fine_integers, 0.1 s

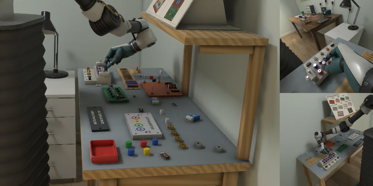R 384 -342 76, -50 49 -71, 70 72 0, 2, tips 15 35 125, 16 58 126, 7 45 63, -10 42 56, -22 42 51. Base. Camera -1236 -644 474, 95 9 -31, 10 -99 4
38395,-34197,7618,-8998,-22143,-3734,193,1517,3504,12450,1570,5845,12564,680,4548,6276,-1013,4238,5632,-2189,4152,5115,0,0,0

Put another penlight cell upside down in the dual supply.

38431,-34219,5939,-8999,-22145,-3719,0,1611,4658,12135,1714,4673,12152,677,4546,6259,-1059,4184,5678,-2151,4158,5130,1,4,2
